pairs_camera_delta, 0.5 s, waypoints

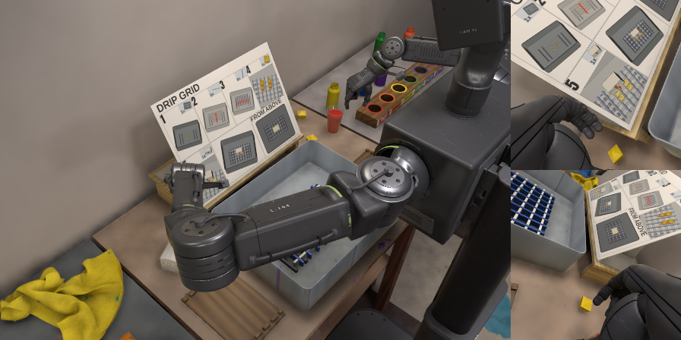R 312 -202 1491, 0 71 70, -96 19 -20, 29, tips 13 11 105, 13 68 105, 5 37 63, -8 33 56, -18 33 50. L -156 77 1182, 0 72 70, 30 67 -68, 44, tips 12 -11 104, 20 -67 105, 5 -68 105, -8 -34 55, -18 -33 50. Base. Camera 1060, 0 -71 -70

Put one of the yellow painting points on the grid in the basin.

R: position x=+0 y=+0 z=+0 grip=+1 thumb thumb_x=+0 thumb_y=+0 thumb_z=+0 index index_x=+0 index_y=+0 index_z=+0 middle middle_x=+0 middle_y=+0 middle_z=+0 ring ring_x=+0 ring_y=+0 ring_z=+0 little little_x=+0 little_y=+0 little_z=-1 | L: position x=-59 y=+29 z=+94 rotation rx=+0.3 ry=-2.5 rz=-2.2 grip=-1 thumb thumb_x=+0 thumb_y=+0 thumb_z=+0 index index_x=+0 index_y=+0 index_z=+0 middle middle_x=+0 middle_y=+0 middle_z=+0 ring ring_x=+0 ring_y=+0 ring_z=+0 little little_x=+0 little_y=+0 little_z=+0 | base forward=+0 left=+0 turn_left=+0.0
